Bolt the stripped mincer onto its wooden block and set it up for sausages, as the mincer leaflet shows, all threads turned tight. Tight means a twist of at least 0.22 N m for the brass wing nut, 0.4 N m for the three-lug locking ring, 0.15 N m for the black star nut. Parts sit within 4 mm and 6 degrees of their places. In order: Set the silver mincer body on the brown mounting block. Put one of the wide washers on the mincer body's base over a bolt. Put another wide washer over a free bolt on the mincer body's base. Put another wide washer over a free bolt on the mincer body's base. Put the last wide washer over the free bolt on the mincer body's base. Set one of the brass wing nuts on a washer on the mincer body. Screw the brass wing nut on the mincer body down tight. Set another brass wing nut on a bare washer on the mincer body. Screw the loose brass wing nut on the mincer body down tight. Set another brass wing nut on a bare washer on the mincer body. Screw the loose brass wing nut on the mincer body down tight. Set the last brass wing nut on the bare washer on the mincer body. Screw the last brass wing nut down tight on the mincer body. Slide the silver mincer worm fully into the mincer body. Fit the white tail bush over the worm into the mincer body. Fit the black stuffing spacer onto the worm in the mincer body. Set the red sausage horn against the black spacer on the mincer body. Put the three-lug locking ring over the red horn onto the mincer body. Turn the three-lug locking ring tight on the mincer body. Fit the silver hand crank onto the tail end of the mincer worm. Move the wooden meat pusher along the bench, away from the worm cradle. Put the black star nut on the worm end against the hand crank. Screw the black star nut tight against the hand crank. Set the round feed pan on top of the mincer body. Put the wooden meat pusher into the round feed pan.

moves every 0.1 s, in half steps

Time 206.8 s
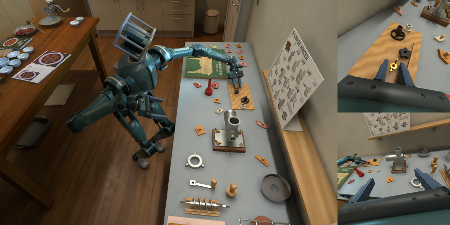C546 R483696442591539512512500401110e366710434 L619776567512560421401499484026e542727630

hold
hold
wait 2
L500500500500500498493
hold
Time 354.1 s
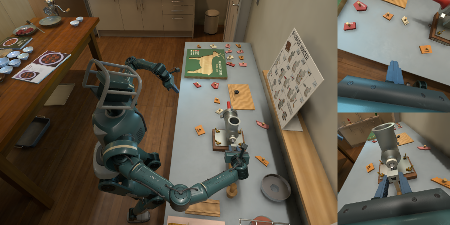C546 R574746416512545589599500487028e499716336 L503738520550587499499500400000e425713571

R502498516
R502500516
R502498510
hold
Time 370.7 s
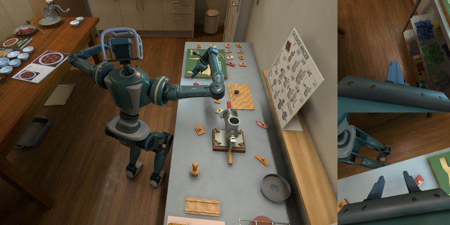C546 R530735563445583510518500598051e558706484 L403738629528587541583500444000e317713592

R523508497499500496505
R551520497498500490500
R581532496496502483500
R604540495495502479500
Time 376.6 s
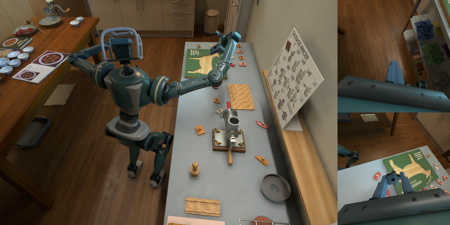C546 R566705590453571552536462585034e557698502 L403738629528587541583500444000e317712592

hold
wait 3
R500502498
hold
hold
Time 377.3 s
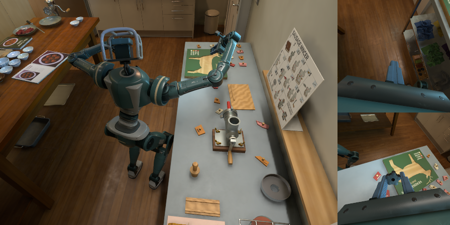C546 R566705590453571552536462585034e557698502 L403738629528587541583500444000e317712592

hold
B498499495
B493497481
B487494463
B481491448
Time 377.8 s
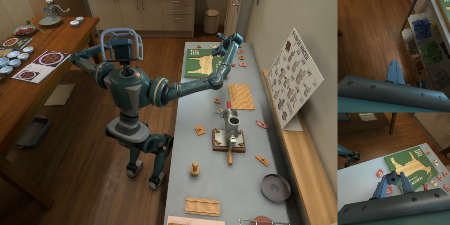C546 R569705579455571554541462583034e557698492 L409738628530587540580500440000e321712595

B478490440
R500498498 B478490440
B481492449
B487494464
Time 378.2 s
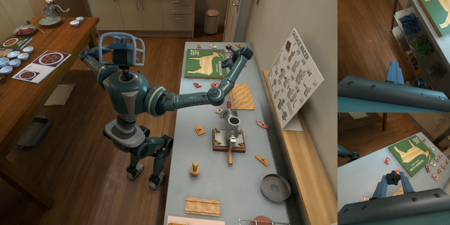C546 R579705544465571562554461575034e551698460 L429738619536587534569500427000e337712601

B494497482
B496497487
B493494476
B487490458
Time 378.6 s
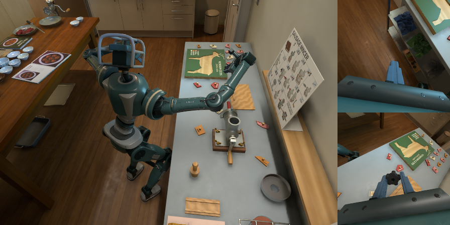C546 R581705532469571563558462572034e548698449 L436739615538587532564500423000e343712603

B482486444
B480485439
B482486443
B486489456
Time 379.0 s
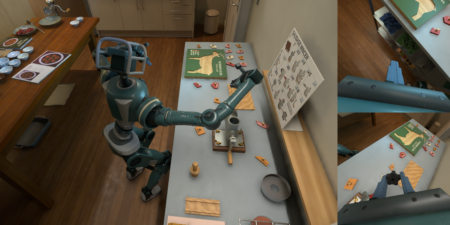C546 R584705494480571568570461560034e538698419 L455738601543587525550500414000e361712606

B492493474
B496497488
B496495483
B492489467
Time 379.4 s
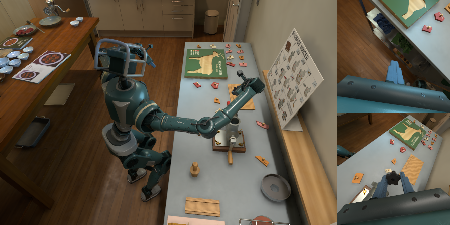C546 R583705481484571569573462556034e533698408 L461739596545587522545500411000e369712605

B487483450
B484480441
B484480440
B487483449
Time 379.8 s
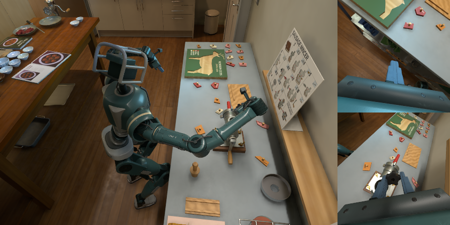C546 R581705444496571571582462543034e519698381 L479738577548587515530500405000e389712603

B491489465
B496495483
B498496487
B497491476
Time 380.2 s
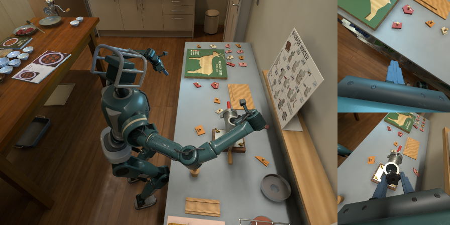C546 R577705429501571571584462537034e512698370 L486738569549587511523500403000e398712600

B493484457
B490478443
B489476440
B491478445
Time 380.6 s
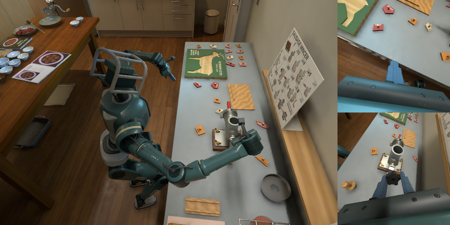C546 R570705396512571570589462524034e496698349 L500738549550587504508500400000e417712593

B493484457
B496491475
hold
hold
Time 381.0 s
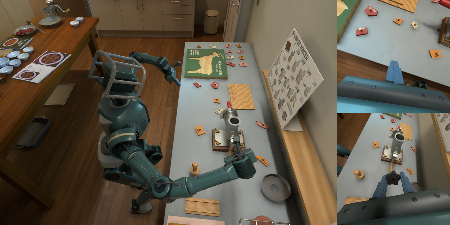C546 R563705378518571569591461516034e485698337 L506738536550587500499500400000e428712588

hold
hold
hold
hold
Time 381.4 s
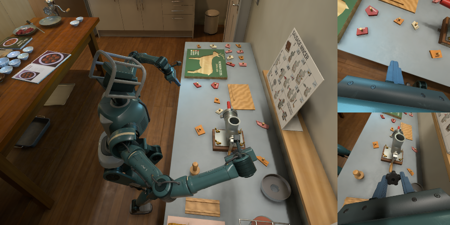C546 R563705379517571568591462517034e486698338 L506738537550587500500500400000e428712588

hold
R504518511510500501500
R511540524520500501500
R517566537532498503500
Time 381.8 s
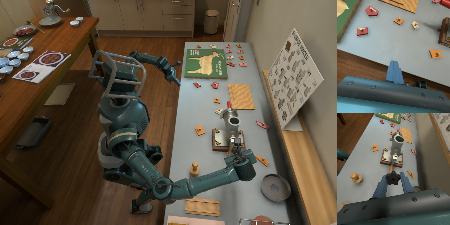C546 R565710383517564575591461513034e485701337 L506738537550587500500500400000e428712588

R521582548540498504500
R525592552546498505500
R525594552548500503500
R525594552550500503500
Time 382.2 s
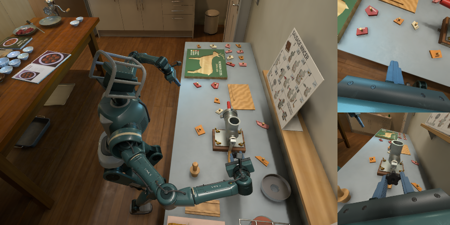C546 R570730394514536592592461501034e487713336 L506738537550587500500500400000e428712588

R525592550548498503500
R524584546542498502500
R520572539536500503500e529558539
R516556531530500502500
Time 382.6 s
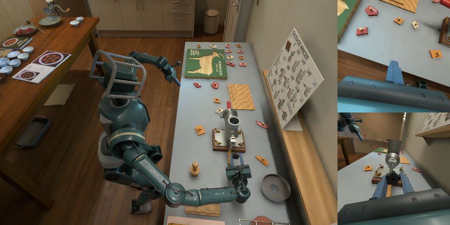C546 R575747403512508599593465491034e493728343 L506738537550587500500500400000e428712588

R511540520520500501500
R504520511510500501500
hold
hold
hold
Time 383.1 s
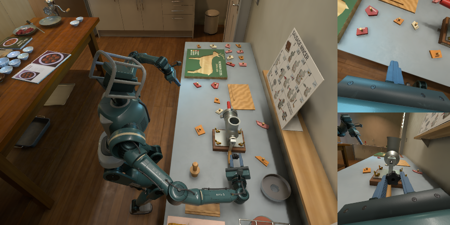C546 R575751405512501599593466489034e495733348 L506738537550587500500500400000e428713588

hold
hold
R500500500
R502500502
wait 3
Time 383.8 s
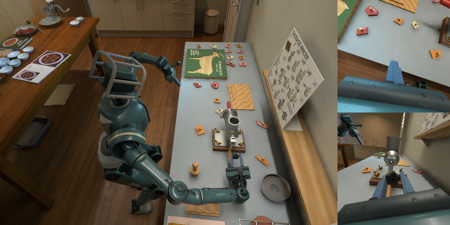C546 R576751405512501599593466489034e496733348 L506738537550587500500500400000e428713588

R496486514
R494474525500500498500
R493472531
R495476534
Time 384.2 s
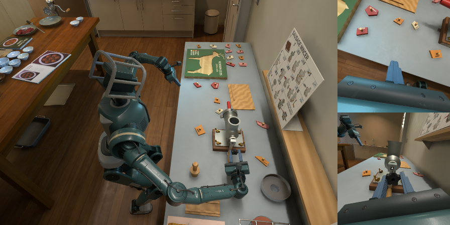C546 R575746410512501599593465489034e495732346 L506738537550587500500500400000e428713588

R499484532
R502494529
R502500525
R503502521
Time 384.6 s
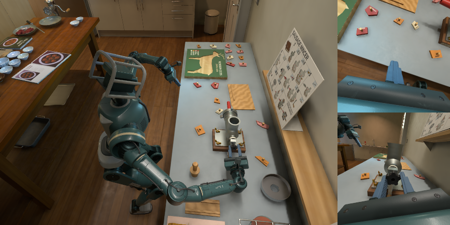C546 R575745416512501599593465489034e495731347 L506738537550587500500500400000e428713588

R503500519
R502500516498500500500
hold
hold
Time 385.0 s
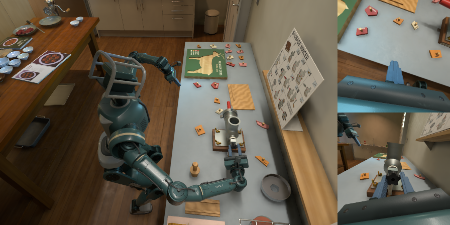C546 R575745417513502599593465489034e496731347 L506738537550587500500500400000e428713588

hold
R501500510
R501500506
R500500502
R500500498
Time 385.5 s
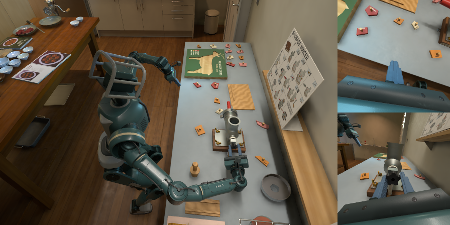C546 R575745417512502599593465489034e496731347 L506738537550587500500500400000e428713588

hold
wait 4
R498500498
hold
hold
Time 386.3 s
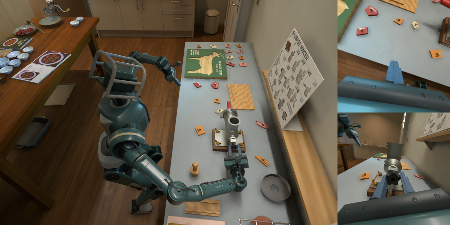C546 R575745416512502599593465489034e495731347 L506738537550587500500500400000e428713588

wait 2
R500500502
R501500506
R501500508
R501500508
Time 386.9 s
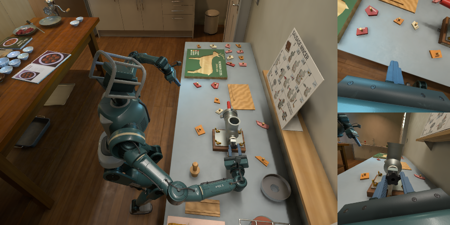C546 R575745417512502599593465489034e495731347 L506738537550587500500500400000e428713588

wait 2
R501500508
hold
R501502508
R499500508
hold
R501498508
hold
R503498509
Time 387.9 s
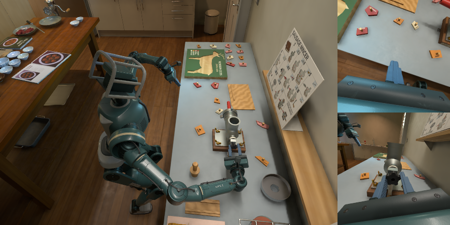C546 R575745417512502599593465489034e495731347 L506738537550587500500500400000e428713588

hold
R503500509
R503502509
hold
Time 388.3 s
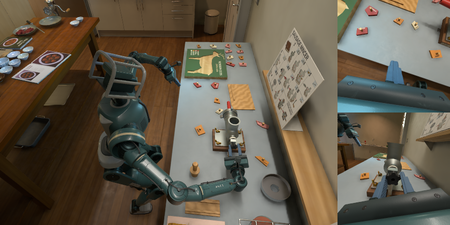C546 R575745417512502599593465489034e496731347 L506738537550587500500500400000e428713588

R501502508
R499504508
R497504508
hold
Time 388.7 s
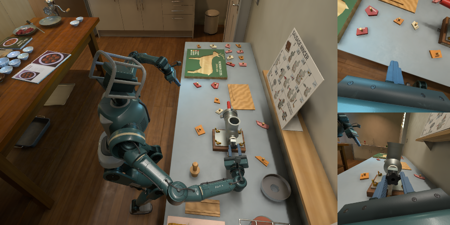C546 R575745417513502599593465489034e495732347 L506738537550587500500500400000e428713588

R497500508
R497498508
R500498502
R502498502
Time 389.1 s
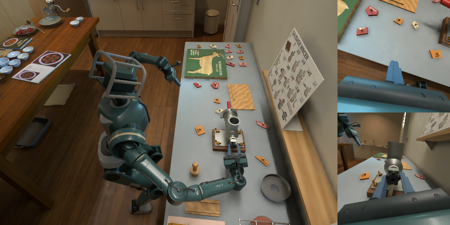C546 R575745418512502599593465489034e495732347 L506738537550587500500500400000e428713588

R501498504
R501498506
R501498506
R501500506
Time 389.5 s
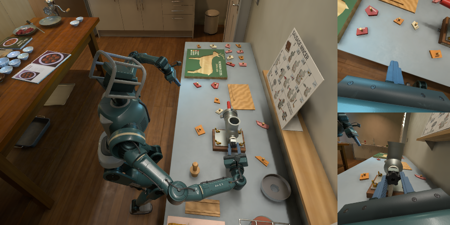C546 R575745419512502599593465489034e496732347 L506738537550587500500500400000e428713588

R501500506
hold
R499498504
R499498504
R499500506
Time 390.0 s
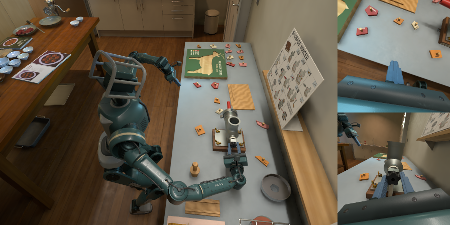C546 R575745420512502599593465489034e496732348 L506738537550587500500500400000e428713588

R501500508
hold
R501500510
hold
hold
R499500508500498500500
hold
R500500502500500500500
hold
R500500502
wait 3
R501500506
R501500508
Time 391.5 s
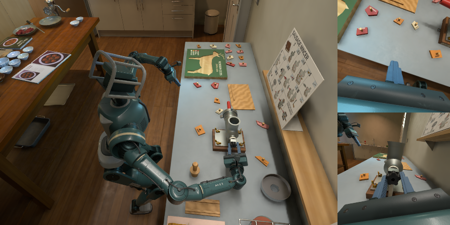C546 R575745420512502599593465489034e496732348 L506738537550587500500500400000e428713588

hold
R501500508
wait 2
R499500506500500500526
R499500504
R500500502
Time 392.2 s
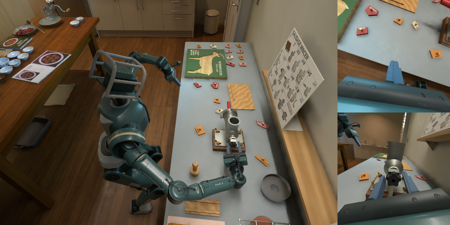C546 R575745421512502599593465489050e496732348 L506738537550587500500500400000e428713588

hold
R499500496502500500500
R494500497
R486504498502500500500
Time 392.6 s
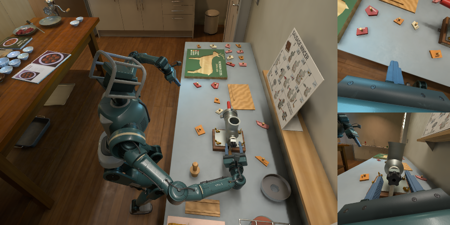C546 R574745420512501599593465489060e496733348 L506738537550587500500500400000e428713588

R480510501
R488526500
R498538500
R488546502
